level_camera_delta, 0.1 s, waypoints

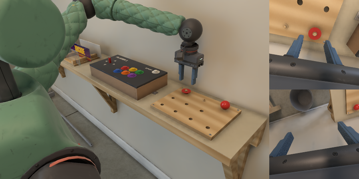R 426 171 427, 0 100 0, -60 0 80, 110. L 198 407 793, 0 100 0, -66 0 75, 51. Camera 491, -3 49 87, 100 7 0

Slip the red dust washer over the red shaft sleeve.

R500500500500500500500 L500540500500500500500
